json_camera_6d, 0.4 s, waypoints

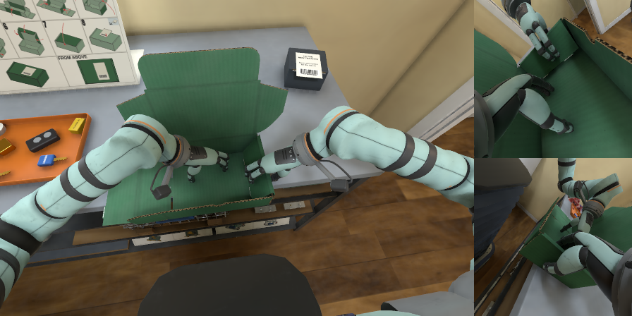R 69 50 493, -12 50 86, -99 -5 -10, 31, tips 13 31 105, 18 73 105, 3 76 106. L -70 38 519, -2 50 87, -91 34 -22, 69, tips 13 2 104, 17 -80 105, 3 -79 104. Base. Head -8 50. Camera 1303, 2 -50 -86
{"right": {"position": [0.069, 0.050, 0.493], "rotation": [0.010, 0.867, -0.498, -0.993, -0.049, -0.105], "gripper": 0.031, "thumb": [0.013, 0.031, 0.105], "index": [0.018, 0.073, 0.105], "middle": [0.003, 0.076, 0.106]}, "left": {"position": [-0.070, 0.038, 0.519], "rotation": [0.403, 0.799, -0.446, -0.915, 0.340, -0.218], "gripper": 0.069, "thumb": [0.013, 0.002, 0.104], "index": [0.017, -0.080, 0.105], "middle": [0.003, -0.079, 0.104]}, "base": [0.000, 0.000, 0.000], "head": [-0.139, 0.865]}

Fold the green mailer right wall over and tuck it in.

{"right": {"position": [0.069, 0.048, 0.491], "rotation": [0.009, 0.867, -0.499, -0.993, -0.049, -0.104], "gripper": 0.025, "thumb": [0.013, 0.037, 0.103], "index": [0.018, 0.070, 0.105], "middle": [0.003, 0.075, 0.105]}, "left": {"position": [-0.072, 0.043, 0.528], "rotation": [0.402, 0.798, -0.450, -0.915, 0.338, -0.219], "gripper": 0.069, "thumb": [0.013, 0.000, 0.105], "index": [0.017, -0.080, 0.105], "middle": [0.003, -0.080, 0.106]}, "base": [0.000, 0.000, 0.000], "head": [-0.138, 0.865]}
